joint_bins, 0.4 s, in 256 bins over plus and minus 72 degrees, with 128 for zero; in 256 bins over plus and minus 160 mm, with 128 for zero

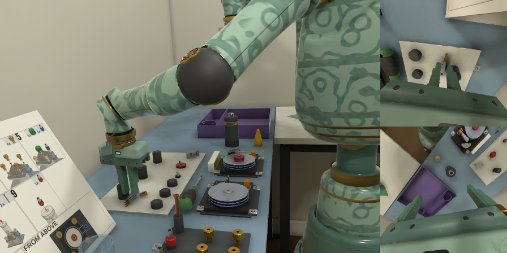R joints 104 28 -101 103 -111 97 -127, 434 -88 295, -1 2 -100, 15 99 2, 110. L joints 18 57 -28 84 88 -91 -36, 397 461 36, 2 -6 -100, 95 32 0, 15. Torso joints 418. Base. Camera -216 918 380, 64 -73 -25, -76 -64 -7

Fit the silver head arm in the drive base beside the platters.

128 128 128 128 128 128 128 255 128 126 127 125 126 130 126 36 128 128 128 128
